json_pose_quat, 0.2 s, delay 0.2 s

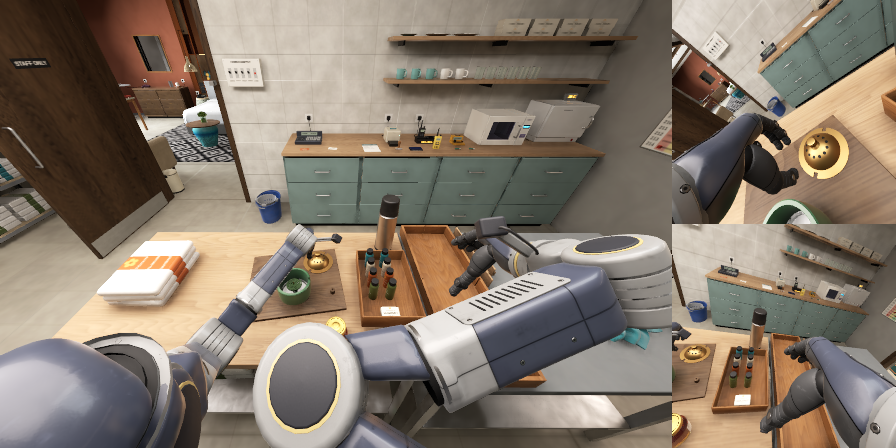R 484 -87 1280, 18 37 -91, 98 -6 17, 96, tips 15 -12 123, 21 106 124, 4 106 125, -13 107 122, -28 104 102. L 645 335 1030, 16 10 -98, -87 -45 -19, 37, tips 15 -20 124, 24 -72 125, 6 -72 125, -10 -41 66, -21 -39 59. Base. Camera 116 32 1613, 74 28 -61, 35 -94 0
{"right": {"position": [0.484, -0.087, 1.280], "rotation": [0.071, -0.700, -0.683, -0.195], "gripper": 0.096, "thumb": [0.015, -0.012, 0.123], "index": [0.021, 0.106, 0.124], "middle": [0.004, 0.106, 0.125], "ring": [-0.013, 0.107, 0.122], "little": [-0.028, 0.104, 0.102]}, "left": {"position": [0.645, 0.335, 1.030], "rotation": [0.084, -0.851, 0.516, -0.043], "gripper": 0.037, "thumb": [0.015, -0.020, 0.124], "index": [0.024, -0.072, 0.125], "middle": [0.006, -0.072, 0.125], "ring": [-0.010, -0.041, 0.066], "little": [-0.021, -0.039, 0.059]}, "base": [0.000, 0.000, 0.000]}

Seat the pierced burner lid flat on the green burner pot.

{"right": {"position": [0.483, -0.087, 1.280], "rotation": [0.072, -0.700, -0.683, -0.196]}, "left": {"position": [0.697, 0.329, 1.001], "rotation": [0.128, -0.871, 0.470, -0.068], "thumb": [0.015, -0.021, 0.124], "index": [0.024, -0.073, 0.125], "middle": [0.006, -0.073, 0.125], "little": [-0.022, -0.039, 0.060]}}
